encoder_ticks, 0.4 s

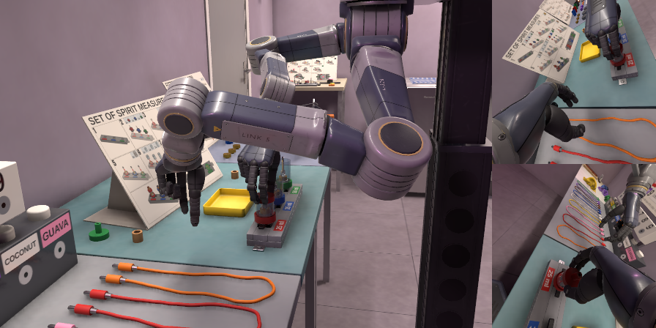R joints -5 78 -105 95 55 -44 36, 298 195 99, 0 0 -100, 19 98 0, 37, tips 15 22 124, 24 73 125, 6 75 125, -10 42 56, -22 42 51. L joints 91 58 -74 89 91 -89 -67, 393 392 132, 0 0 -100, -50 87 0, 46, tips 15 -16 124, 24 -77 125, 6 -77 125, -10 -40 66, -22 -39 60. Torso joints 658. Base. Camera 98 1115 447, 24 -93 -28, -97 -24 -4
1988,2938,854,3130,2672,1548,2457,37,15,22,124,24,73,125,6,75,125,-10,42,56,-22,42,51,3079,2707,1203,3062,3082,1041,1290,46,15,-16,124,24,-77,125,6,-77,125,-10,-40,66,-22,-39,60,658,0,0,2048

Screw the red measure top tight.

1905,2858,916,3156,2437,1246,2890,21,17,39,120,23,66,124,6,66,122,-11,44,55,-21,42,51,3079,2707,1203,3062,3082,1041,1290,46,15,-16,124,24,-78,125,6,-77,125,-10,-40,65,-21,-39,60,658,0,0,2048
